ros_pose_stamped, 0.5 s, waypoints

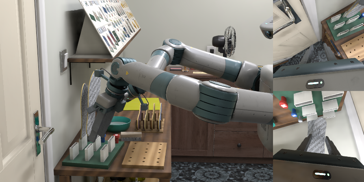R 793 -3 1001, 84 -16 -51, 32 91 25, 62. L 735 278 991, 39 -16 -91, -38 -92 0, 46. Base. Camera 496 1592 1446, 8 -97 -22, -100 -8 -1
right_pose: {position: {x: 0.7927, y: -0.0028, z: 1.0013}, orientation: {x: 0.209, y: 0.845, z: 0.029, w: 0.492}}
right_gripper: {position: 0.0616}
left_pose: {position: {x: 0.7352, y: 0.2775, z: 0.9914}, orientation: {x: 0.958, y: -0.190, z: 0.210, w: 0.040}}
left_gripper: {position: 0.0462}
base: {forward: 0.0000, left: 0.0000, turn_left: 0.000}

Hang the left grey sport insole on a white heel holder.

right_pose: {position: {x: 0.8347, y: 0.0747, z: 0.9962}, orientation: {x: 0.036, y: 0.849, z: -0.068, w: 0.522}}
right_gripper: {position: 0.0518}
left_pose: {position: {x: 0.7353, y: 0.2774, z: 0.9914}, orientation: {x: 0.959, y: -0.186, z: 0.212, w: 0.040}}
base: {forward: 0.0002, left: 0.0008, turn_left: -0.001}
